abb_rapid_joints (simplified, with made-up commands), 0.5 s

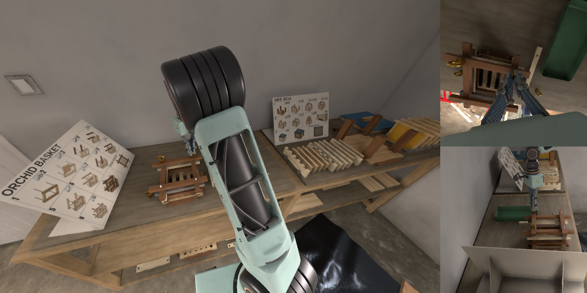R joints -31 29 -23 87 12 66 156, 541 136 169, 0 0 -100, 50 -87 0, 5. Torso joints 304. Base. Camera 3 116 630, 75 -17 -64, -22 -98 0
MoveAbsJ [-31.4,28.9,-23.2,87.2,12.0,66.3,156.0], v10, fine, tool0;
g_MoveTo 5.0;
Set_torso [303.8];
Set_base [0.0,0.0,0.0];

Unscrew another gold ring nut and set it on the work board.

MoveAbsJ [-26.0,28.0,-15.4,87.2,7.8,65.8,121.6], v80, fine, tool0;
g_MoveTo 0.3;
